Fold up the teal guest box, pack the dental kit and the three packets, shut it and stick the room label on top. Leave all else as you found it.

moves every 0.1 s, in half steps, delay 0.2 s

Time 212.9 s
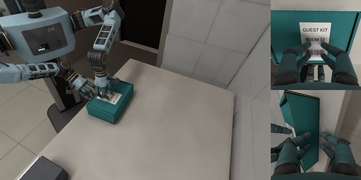C546 R449663393572562471443578525023t519481631i519520631m481519631r481481631e365595357 L468650385508600496461500408023t518520631i519480631m481478632r481523632e475574459

Lm500499501
Rt500496501 Lr500499500
Lm500500501r500498500
hold
Rr500499501 Lm500500501r500497500
Rt500496502 Lm500501501r500496500
hold
Lr500495500
Lm500502501
hold
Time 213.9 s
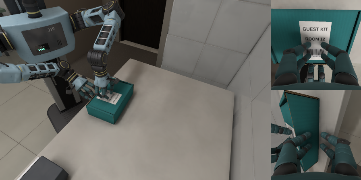C546 R449663393572562471443578525023t519481631i519520631m481519631r481481631e365595357 L468650385506600497461500408023t518520631i519480631m481479631r481522631e475574459

Lr500495500
Lm500502501
Lm500503501
Rr500499500 Lr500494500
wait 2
Lm500503501
R501498498 L499518502t500501500i500499500m500502501r500497500
R497494503498500499500 L500512500m500501501r500498500
R493490505t499496500e500486500 L500504500r500499500
R488488508498502499500r500501500e502486501 L500498500r500500501
